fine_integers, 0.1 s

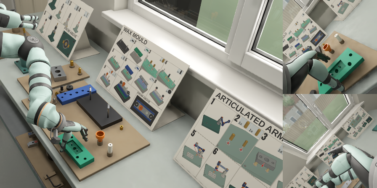R 352 99 502, 20 96 -17, 88 -26 -40, 81, tips 13 -10 103, 18 89 104, 3 90 105. L 475 26 48, -1 0 -100, -91 -42 1, 81, tips 13 8 104, 18 -86 105, 3 -86 105. Camera 419 -736 827, 28 76 -59, 95 -29 9
35220,9912,50158,-16486,-8467,-9776,8060,1259,-1032,10330,1784,8897,10429,338,8961,10529,47497,2615,4846,26468,-16894,-111,8060,1265,769,10409,1781,-8587,10534,348,-8637,10522

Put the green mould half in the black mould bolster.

35220,9904,50157,-16483,-8477,-9789,8060,1258,-1031,10331,1785,8896,10429,337,8961,10529,47551,2611,4439,26469,-16893,-113,7076,1265,169,10409,1781,-8287,10534,348,-8137,10522
